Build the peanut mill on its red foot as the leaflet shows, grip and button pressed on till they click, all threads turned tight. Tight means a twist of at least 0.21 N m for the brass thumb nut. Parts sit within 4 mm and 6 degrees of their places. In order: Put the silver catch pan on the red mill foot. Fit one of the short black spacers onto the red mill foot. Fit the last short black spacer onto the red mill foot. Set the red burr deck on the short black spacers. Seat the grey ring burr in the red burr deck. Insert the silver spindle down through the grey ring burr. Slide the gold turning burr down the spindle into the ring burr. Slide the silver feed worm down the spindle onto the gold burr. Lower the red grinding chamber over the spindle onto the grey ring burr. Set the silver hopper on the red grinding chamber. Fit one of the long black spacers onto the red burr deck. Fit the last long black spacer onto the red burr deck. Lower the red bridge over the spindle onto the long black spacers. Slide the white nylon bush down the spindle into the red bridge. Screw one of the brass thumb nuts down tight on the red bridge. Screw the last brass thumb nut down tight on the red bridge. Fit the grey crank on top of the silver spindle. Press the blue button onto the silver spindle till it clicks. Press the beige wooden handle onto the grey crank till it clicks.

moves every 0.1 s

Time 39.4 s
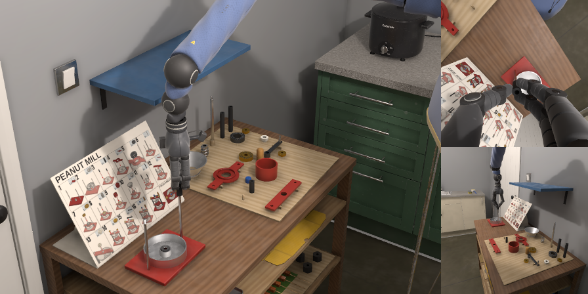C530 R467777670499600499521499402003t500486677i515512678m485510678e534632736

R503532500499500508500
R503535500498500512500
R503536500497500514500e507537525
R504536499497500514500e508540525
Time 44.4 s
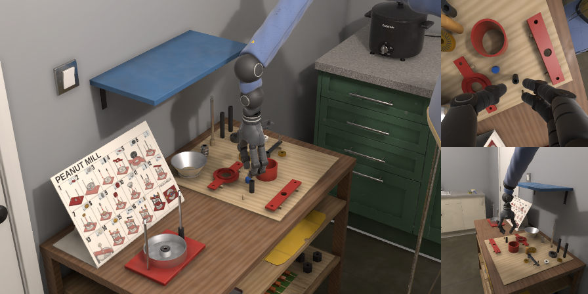C530 R523807737500600500546500411029t500473677i515525678m485525678e579657804

Re502504501
hold
hold
R501499500
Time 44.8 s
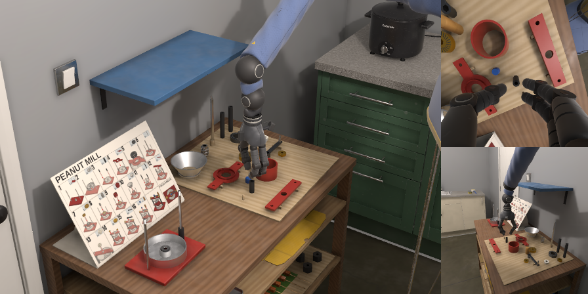C530 R524807737500600500546500411029t500473677i515525678m485525678e580658805

hold
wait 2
R501498499
hold
hold
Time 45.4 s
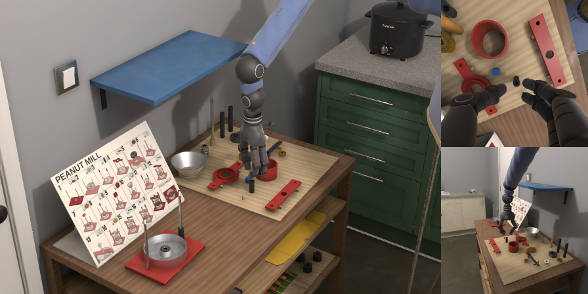C530 R524807737500600500546500411029t500473677i515525678m485525678e580658805

R501506499
R500515498
R500520497
R500521497
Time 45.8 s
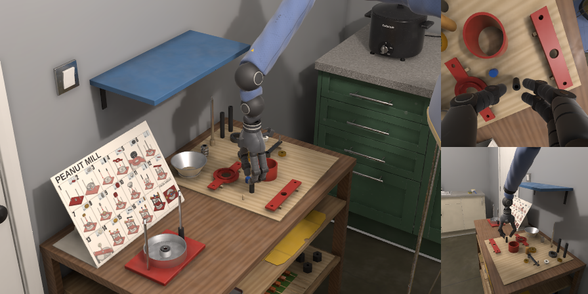C530 R523815737500600500546500411029t500473677i515525678m485525678e578662803

R501517498
R502512499
R501505499
hold
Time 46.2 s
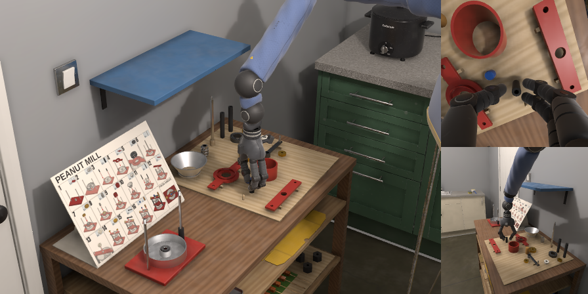C530 R523819737500600500546500411029t500473677i515525678m485525678e577665802

hold
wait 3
R501499499t500505500i500495500m500496500
R501500499
Rt500505500i500495500m500496500
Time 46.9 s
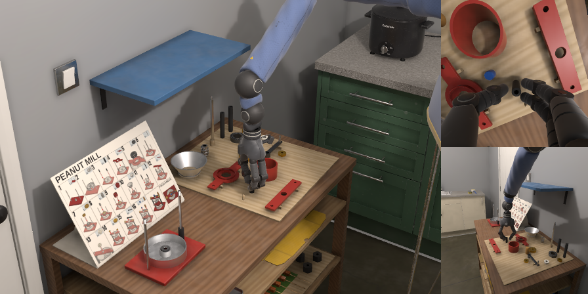C530 R523820737500600500546500411022t500477677i515521678m485522678e577665802

Rt500505500i500495500m500496500
R501498499t500505500i500495500m500496500
Rt500505500i500495500m500496500
Rt500505500i500495500m500496500
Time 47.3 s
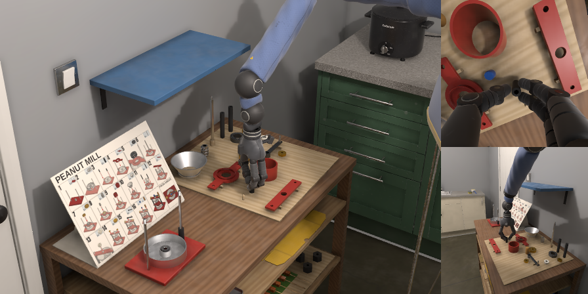C530 R523820737500600500546500411011t500483677i515516678m485518678e577666802

Rt500505500i500495500m500496500
Rt500505500i500495500m500496500
Rt500499500i500500499m500496501
Rt500499499i500500499m500496500
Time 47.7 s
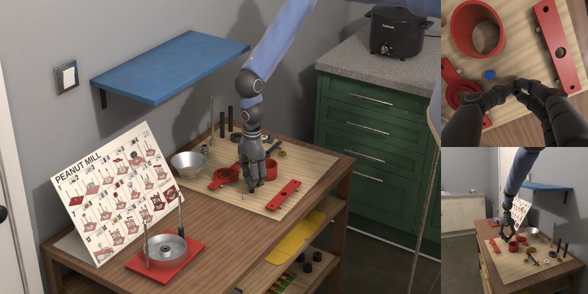C530 R523820737500600500546500411007t500484677i515514678m485514678e577665802

Rm500495500
Rt500506498i500496499m500499499
Rt500509497i500494498m500498498
Rt500508498i500495499m500499499
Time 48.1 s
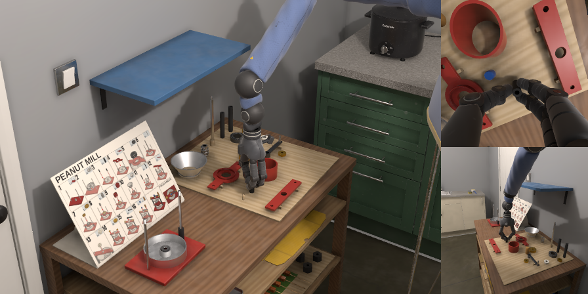C530 R523820737500600500546500411004t500486676i515514678m485513678e577666802

Rt500507498i500494498m500496498
R501498499
Ri500493498
hold
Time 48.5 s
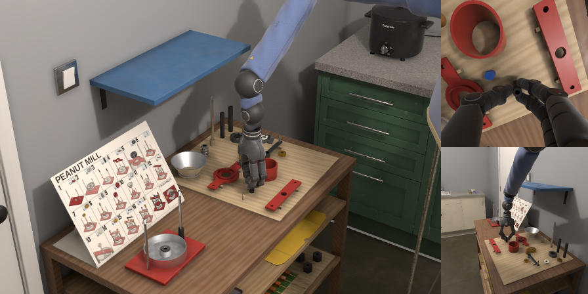C530 R523820737500600500546500411004t500487676i515514678m485513678e577665802

hold
R501487499
R501477499
R498476497
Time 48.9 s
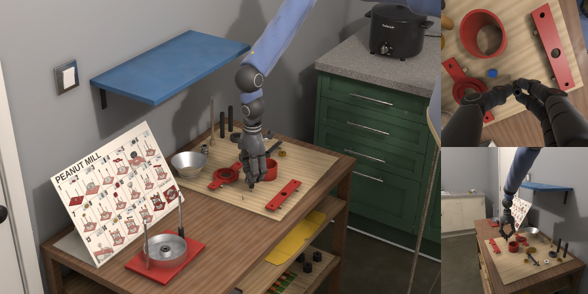C530 R523814737500600500546500411004t500487676i515514678m485513678e579663803

R494479492
R486476483
R478471476e480486485
R472466470500500499500
